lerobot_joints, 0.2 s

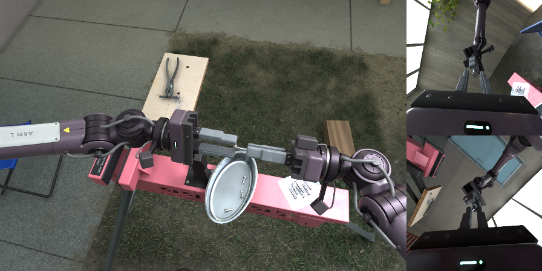R joints -50 103 35 113 20 58 140, 450 -142 369, 0 100 0, -67 0 74, 12. L joints 101 45 -113 114 18 23 -159, 450 -96 370, -1 -100 0, -35 0 -94, 25. Torso joints 718. Camera 191 -131 878, 47 16 -87, 22 -97 -6
{"right_j1.pos": -49.9, "right_j2.pos": 102.8, "right_j3.pos": 34.7, "right_j4.pos": 113.3, "right_j5.pos": 19.7, "right_j6.pos": 57.5, "right_j7.pos": 140.0, "right_grip.pos": 11, "left_j1.pos": 101.4, "left_j2.pos": 45.1, "left_j3.pos": -113.4, "left_j4.pos": 113.6, "left_j5.pos": 17.7, "left_j6.pos": 23.4, "left_j7.pos": -158.5, "left_grip.pos": 23, "t1.pos": 718.0}

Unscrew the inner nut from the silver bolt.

{"right_j1.pos": -51.2, "right_j2.pos": 102.4, "right_j3.pos": 36.3, "right_j4.pos": 113.4, "right_j5.pos": 18.9, "right_j6.pos": 57.6, "right_j7.pos": 149.8, "right_grip.pos": 0, "left_j1.pos": 101.9, "left_j2.pos": 44.8, "left_j3.pos": -114.7, "left_j4.pos": 113.5, "left_j5.pos": 19.2, "left_j6.pos": 23.3, "left_j7.pos": -168.1, "left_grip.pos": 23, "t1.pos": 718.0}
